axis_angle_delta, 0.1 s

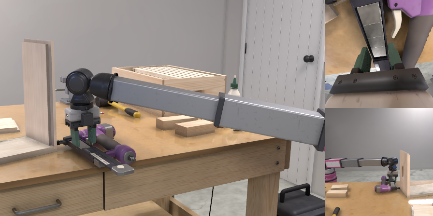R 797 -664 49, -5 -2 -100, -100 -3 5, 41. Camera 1246 542 415, -51 -84 -20, -86 51 2

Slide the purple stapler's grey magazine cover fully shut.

position: 0.0 0.8 1.6; rotation: -0.96 -0.27 0.01 0.7
